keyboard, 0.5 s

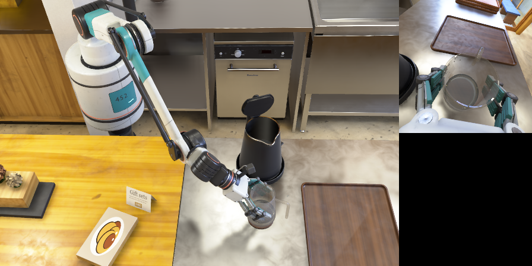R 141 1216 810, 72 68 -11, -14 -1 -99, 92. Camera 1305, -4 73 68, 100 6 0

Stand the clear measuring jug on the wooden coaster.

> d1 f13 w1 e1 x14
